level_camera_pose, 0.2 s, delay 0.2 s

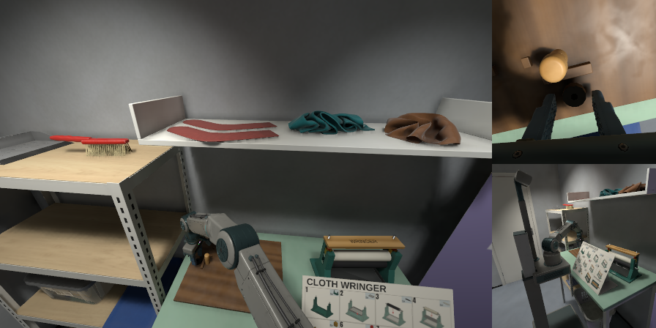R -232 765 587, 1 100 -1, -30 -1 -96, 41. Base. Camera 808, 0 42 91, 100 0 0
R442691397501600499470499404041 B500500500

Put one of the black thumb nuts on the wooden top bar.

R442696397501600499470499405041
